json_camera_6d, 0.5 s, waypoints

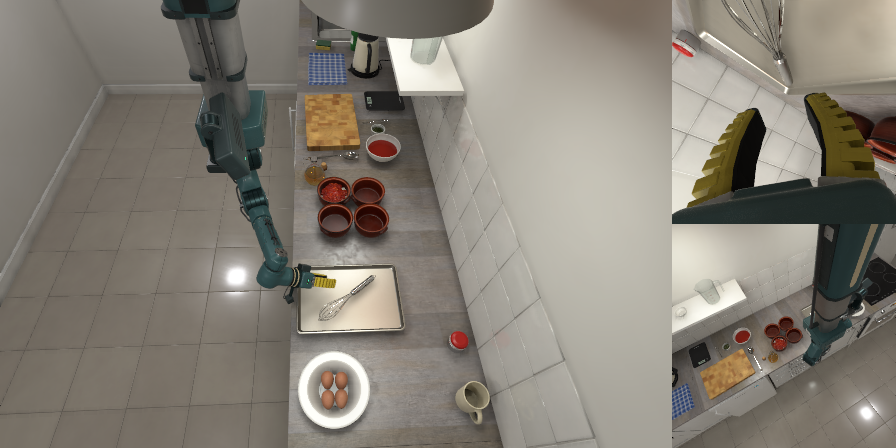R -25 203 1290, 80 18 57, -56 -12 82, 44. Base. Camera 1298, 3 -57 -82
{"arm": {"position": [-0.025, 0.203, 1.290], "rotation": [-0.213, 0.977, -0.005, -0.560, -0.118, 0.820], "gripper": 0.044}, "base": [0.000, 0.000, 0.000]}

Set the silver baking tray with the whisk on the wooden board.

{"arm": {"position": [-0.104, 0.216, 1.280], "rotation": [-0.063, 0.962, -0.266, -0.400, 0.220, 0.890], "gripper": 0.047}, "base": [0.000, 0.000, 0.000]}
